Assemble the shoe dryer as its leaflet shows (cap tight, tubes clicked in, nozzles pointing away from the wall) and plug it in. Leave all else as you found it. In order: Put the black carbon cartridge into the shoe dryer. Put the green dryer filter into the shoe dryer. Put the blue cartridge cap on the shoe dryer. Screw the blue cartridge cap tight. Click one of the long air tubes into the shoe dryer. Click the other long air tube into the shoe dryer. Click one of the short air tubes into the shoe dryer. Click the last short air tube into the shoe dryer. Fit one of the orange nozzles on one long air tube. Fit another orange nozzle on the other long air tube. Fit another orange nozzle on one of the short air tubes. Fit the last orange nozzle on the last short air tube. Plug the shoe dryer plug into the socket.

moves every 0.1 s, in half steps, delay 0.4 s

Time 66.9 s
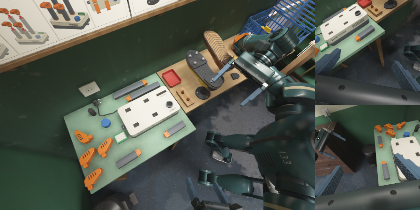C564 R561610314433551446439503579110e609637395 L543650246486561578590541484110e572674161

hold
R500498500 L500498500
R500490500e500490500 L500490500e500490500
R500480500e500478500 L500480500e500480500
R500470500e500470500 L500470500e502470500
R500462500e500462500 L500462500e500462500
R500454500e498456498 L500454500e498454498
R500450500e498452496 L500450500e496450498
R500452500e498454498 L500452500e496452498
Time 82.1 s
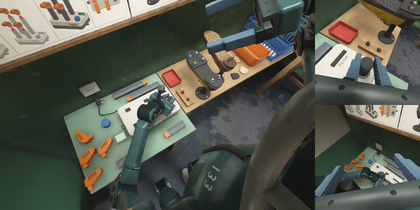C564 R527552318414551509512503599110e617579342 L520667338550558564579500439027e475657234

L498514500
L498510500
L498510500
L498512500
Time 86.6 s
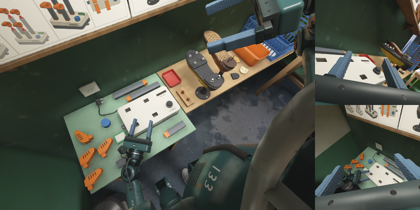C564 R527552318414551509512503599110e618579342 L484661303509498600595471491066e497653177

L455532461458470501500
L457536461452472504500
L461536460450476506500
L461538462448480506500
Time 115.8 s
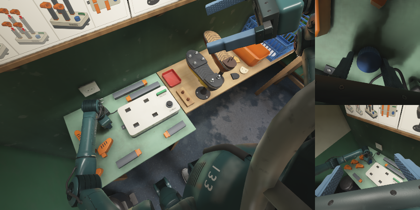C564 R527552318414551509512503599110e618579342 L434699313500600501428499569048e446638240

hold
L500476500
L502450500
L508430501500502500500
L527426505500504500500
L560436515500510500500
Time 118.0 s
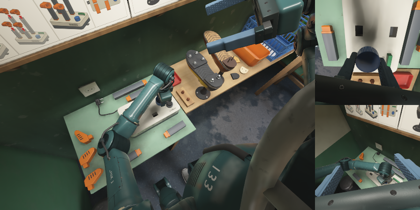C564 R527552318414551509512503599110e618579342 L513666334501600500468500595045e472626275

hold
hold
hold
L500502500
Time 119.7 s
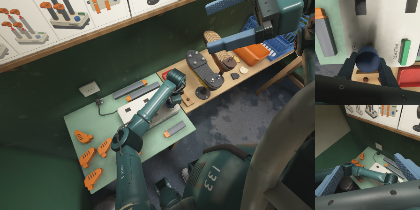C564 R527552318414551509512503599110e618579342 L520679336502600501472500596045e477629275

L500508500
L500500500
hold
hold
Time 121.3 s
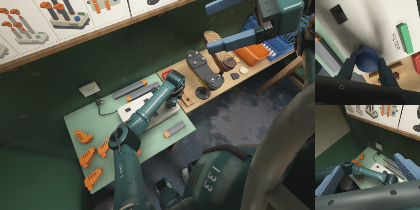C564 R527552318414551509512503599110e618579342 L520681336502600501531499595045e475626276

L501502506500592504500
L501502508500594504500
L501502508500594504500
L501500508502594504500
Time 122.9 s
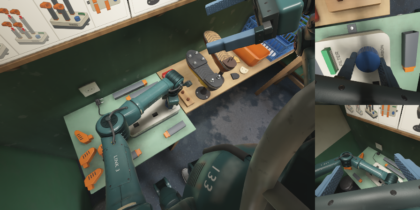C564 R527552318414551509512503599110e618579342 L519681335502600499502499400045e470611282

L500500500500500500500
hold
hold
hold
L500500500500500500511
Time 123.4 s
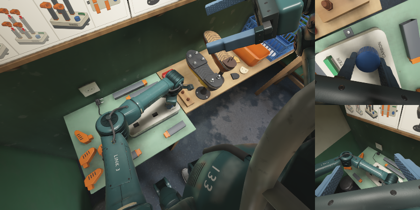C564 R527552318414551509512503599110e618579342 L519682335502600499494499400045e470611282

hold
hold
hold
L500500500
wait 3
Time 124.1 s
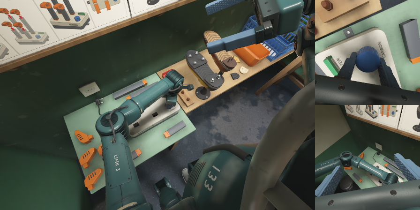C564 R527552318414551509512503599110e618579342 L519682335502600499494499400045e470611282

L502500502500496500500
L502500504504466500500
L504500504506426499500
L504502502504404500500
L502500500500400500500
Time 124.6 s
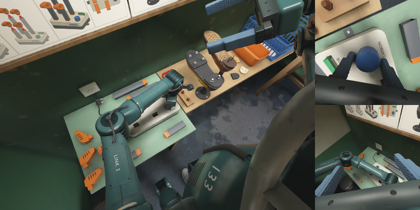C564 R527552318414551509512503599110e618579342 L519682335502600499494499400056e470611282

L502500500500400498500
L502500500502398498500
L500500500502398498500
L500500500502400498500
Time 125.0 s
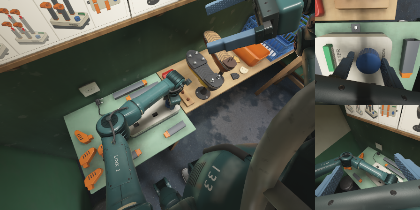C564 R527552318414551509512503599110e618579342 L520682336502600501539500408056e470613282

L500500500500400500500
L500500500500398500500
L500502500502398498500e507524491
L500500500502400498500
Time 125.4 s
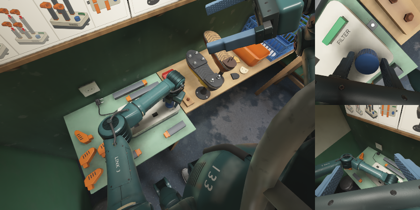C564 R527552318414551509512503599110e618579342 L520682336502600501595498470056e471616280

L500500498500400498500
L502500500500400498500
L502502500500400500500
L500500500500398500500
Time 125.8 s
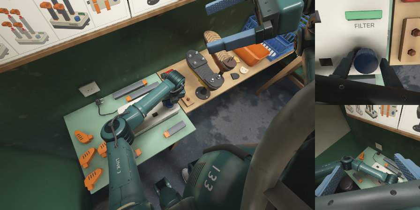C564 R527552318414551509512503599110e618579342 L520682336502600501593498536056e472619279

L500500498502398498500
L500500498502400498500
L500500500500400500500
L502500500500402500500
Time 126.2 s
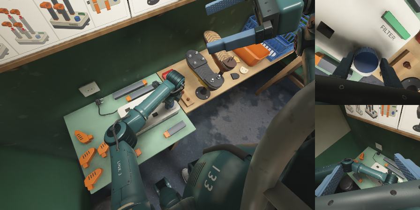C564 R527552318414551509512503599110e618579342 L520682336502600501542499591056e474623278

L502500500500434500500
L500500500500474500500
hold
L500500500500500500476
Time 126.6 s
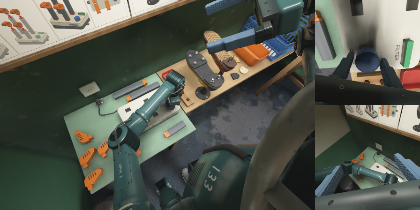C564 R527552318414551509512503599110e618579342 L520682336502600501459500591056e477629275

hold
hold
hold
hold
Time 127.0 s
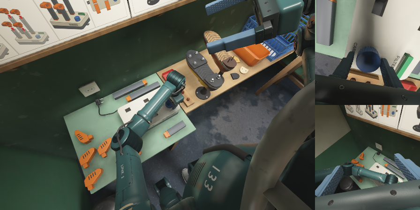C564 R527552318414551509512503599110e618579342 L520682336502600501441500580055e477629275

hold
L502502498500516500500
L500502498500552500500
L500504500498580500500
L500504500498592502500
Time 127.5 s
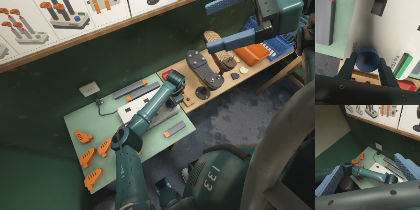C564 R527552318414551509512503599110e618579342 L520682336501600501441500580045e477629275

L498504500498594502500
L498504502498594502500
L498502502498594502500
L498502504500592504500
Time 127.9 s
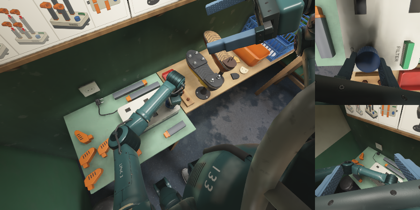C564 R527552318414551509512503599110e618579342 L520682336502600501479499598045e476627276

L498502504500592504500
L499502506500594504500
L499502508500594504500
L499500508501594506500
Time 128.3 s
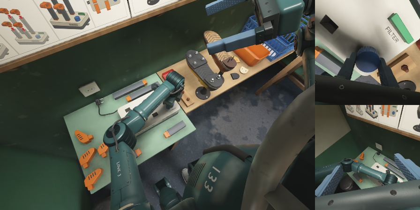C564 R527552318414551509512503599110e618579342 L520682335503600501556498583045e472622278

L499500508501594506500
L501502510501594506500
L501502510503594506500
L501500510503594506500
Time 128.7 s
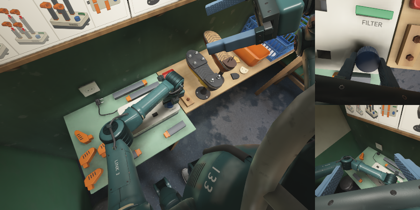C564 R526552318414551509512503599110e618579342 L520682335504600500593496536045e471619279

L503500510503594506500
L503500510503594506500
L505500509504594504500
L505502509504594504500
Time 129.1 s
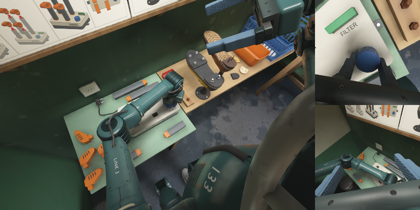C564 R526552318414551509512503599110e618579342 L520682335504600499594496466045e470616280

L505502509504594504500
L507500507504570504500
L507500507504532504500
hold
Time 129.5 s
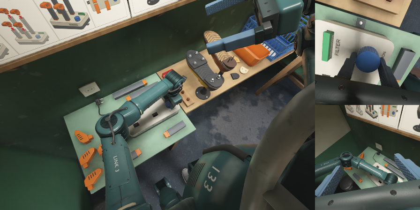C564 R526552318414551509512503599110e618579342 L519682335503600499542498409045e469612282

hold
L500500500500500500500
hold
hold
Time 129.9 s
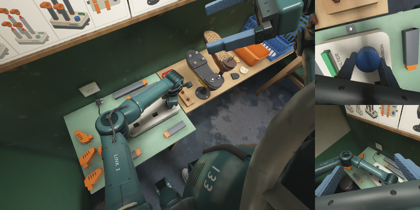C564 R526552318414551509512503599110e618579342 L519682335502600499511498401045e470610282

hold
L502500502500500500511
hold
L500500500
hold
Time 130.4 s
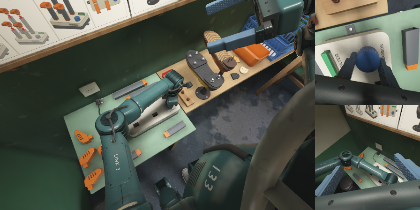C564 R527552318414551509512503599110e618579342 L519682335502600499511498401045e469610282

L500500500502494500500
L502500504504458502500
L504500504504418500500
L504502502502398500500
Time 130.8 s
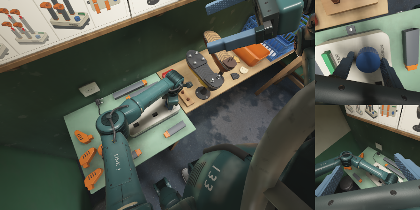C564 R527552318414551509512503599110e618579342 L519682335502600499511498401056e470610282

L502502502502394498500
L502500502502392498500
L500500500502392498500
L500500498500394500500
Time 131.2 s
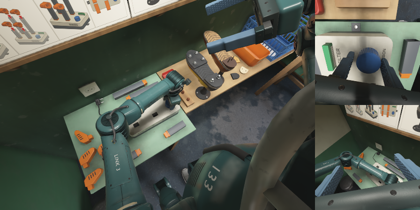C564 R527552318414551509512503599110e618579342 L520682336502600501550499414056e470612282

L500500500500394498500
L502500500502392498500
L500500500502392500500
L500500498500394498500
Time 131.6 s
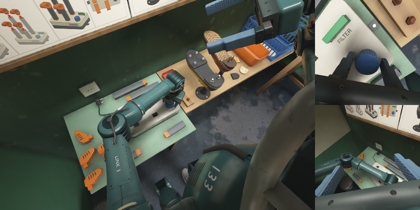C564 R527552318414551509512503599110e618579342 L520682336502600501597498477056e471615281

L500500500500394498500
L500500500502392500500e509524491
L502502500502392500500
L502500500500394498500
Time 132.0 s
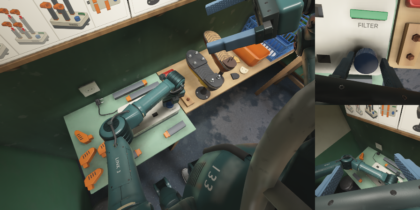C564 R527552318414551509512503599110e618579342 L520682336502600501583498555056e471618279

L500500500500394498500
L500502498500392498500
L500500500502398500500
L500500500500434500500
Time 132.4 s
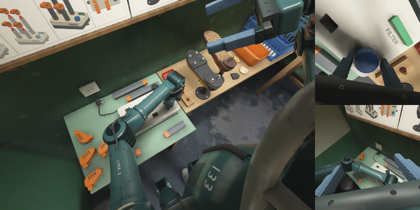C564 R527552318414551509512503599110e618579342 L520682336502600501517499599056e473623278

L502500500500476500500
L500500500500496500500
L500500500500500500476
hold
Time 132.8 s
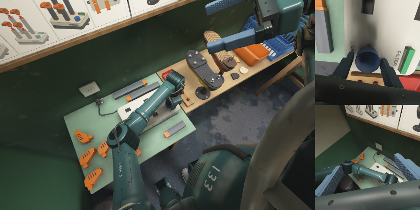C564 R527552318414551509512503599110e618579342 L520682336502600501445500583056e475627276

hold
hold
hold
hold
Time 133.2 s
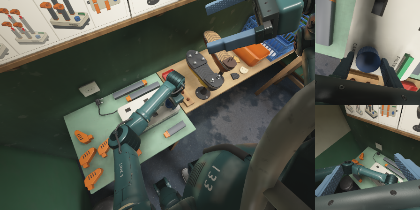C564 R527552318414551509512503599110e618579342 L520682336502600501440501580055e476627276

L500500500500518500500
L500502500500554500500
L500504500500582500500
L500504500500590502500
L498504502500592502500
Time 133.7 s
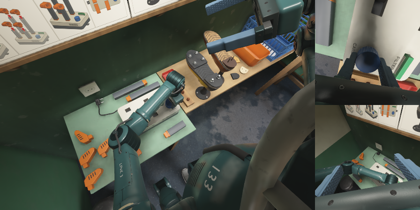C564 R527552318414551509512503599110e618579342 L520682336502600501442500581045e475627276

L498504502500592502500
L498504504500592502500
L498504504500592504500
L499504506500592504500
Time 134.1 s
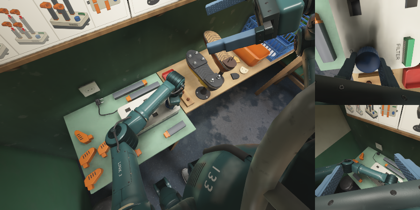C564 R527552318414551509512503599110e618579342 L520682336502600501498499600045e473623278

L499502506500592504500
L499502506500592504500
L499502508500592504500
L499502508501592506500
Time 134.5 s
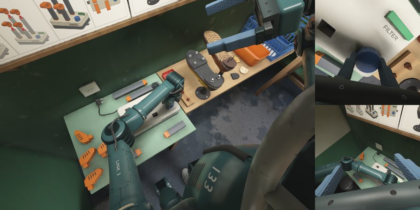C564 R527552318414551509512503599110e618579342 L520682335503600501563498578045e471619279

L501502510503590506500
L501500510503590506500
L501500510503592506500
L503502510503592506500
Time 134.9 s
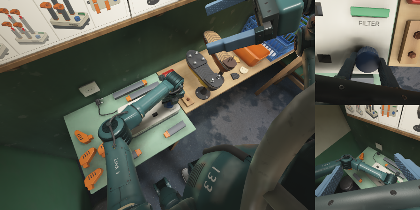C564 R526552318414551509512503599110e618579342 L520682335504600500596496527045e470617280

L503500510503592506500
L503500510505592506500
L505502509504594504500
L505502509504594504500
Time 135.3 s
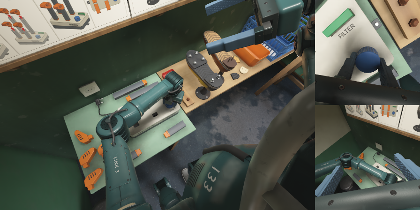C564 R526552318414551509512503599110e618579342 L520683335504600499588496452045e469613281

L505502507504592504500
L505502507504592504500
L507502507504592504500
L507502505504574502500
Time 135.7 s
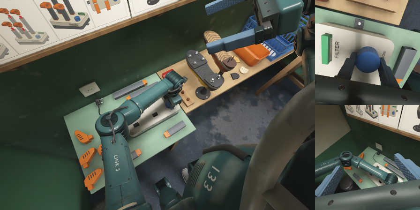C564 R526552318414551509512503599110e618579342 L519683335503600499536498407045e470610283

L507502505504538502500
hold
L506500503504502500500
hold
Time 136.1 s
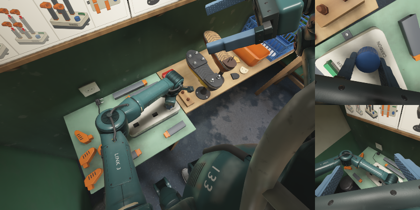C564 R526552318414551509512503599110e618579342 L519683335502600499469500405045e470608283

hold
L500500500500500500500
hold
hold
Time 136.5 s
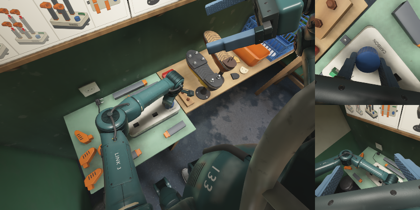C564 R526552318414551509512503599110e618579342 L519683336502600499460500409045e470608284

hold
L502500500500500500511
hold
L500500500
hold
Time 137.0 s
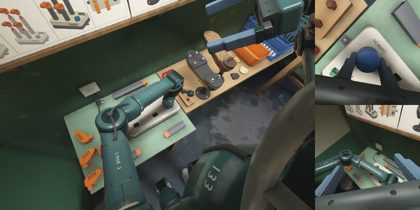C564 R527552318414551509512503599110e618579342 L519683336502600499459500409045e470608283

L500500502502486500500
L502500504504448500500
L504502502504414500500
L502502500502400498500
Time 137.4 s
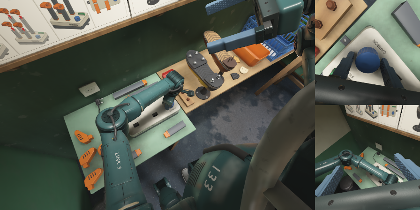C564 R527552318414551509512503599110e618579342 L520683335502600499459500409056e470608284

L502500500502398498500
L500500500502398498500
L500500500502398498500
L500500500500398498500
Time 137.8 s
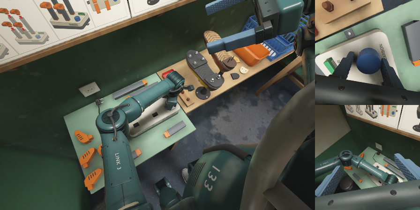C564 R527552318414551509512503599110e618579342 L520683336502600501513500401056e470609283

L500500500500398498500
L500500500502398500500
L500500500502400500500
L502500500502400498500
